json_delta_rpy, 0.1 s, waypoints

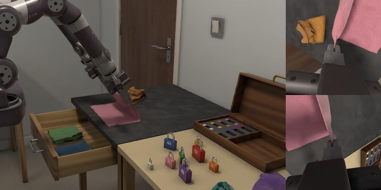R 548 -118 922, 53 1 -85, 85 1 53, 2. L 549 122 923, 52 1 -85, -85 0 -52, 3. Base. Camera 10 -1281 1363, 44 84 -31, 89 -46 2

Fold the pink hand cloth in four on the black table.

{"right": {"position": {"x": -27.0, "y": 0.4, "z": -24.1}, "rotation": {"roll": 0.0, "pitch": 1.5, "yaw": 0.1}, "grip": 0.00}, "left": {"position": {"x": -26.1, "y": 0.3, "z": -24.3}, "rotation": {"roll": -0.2, "pitch": 1.2, "yaw": 0.0}, "grip": 0.06}, "base": {"forward": 0.1, "left": 0.0, "turn_left": 0.0}}
